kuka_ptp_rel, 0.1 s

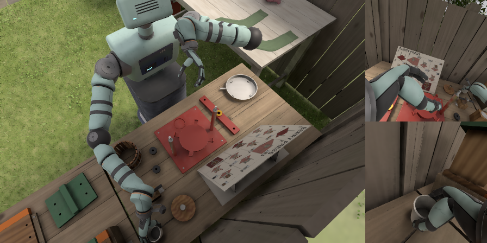R joints 74 55 -57 54 60 -66 122, 752 -428 60, 46 19 -87, 39 -92 0, 48, tips 13 10 104, 17 69 105, 3 70 105. L joints 101 47 -39 143 110 -134 -153, 394 1 350, 34 -79 -51, -89 -45 11, 58, tips 13 -4 105, 18 -74 106, 3 -75 105. Torso joints 175. Base. Camera 789 -261 966, -38 21 -90, 57 82 -5

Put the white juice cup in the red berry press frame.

R: PTP_REL {A1 -0.09, A2 2.13, A3 0.82, A4 4.45, A5 1.59, A6 -1.35, A7 -0.94}
R: GRIP(32.5)
L: GRIP(38.1)
L: SET_thumb({thumb_x 0.0, thumb_y -3.7, thumb_z 0.0})
L: SET_index({index_x 0.0, index_y 3.1, index_z 0.0})
L: SET_middle({middle_x 0.0, middle_y 3.5, middle_z 0.0})
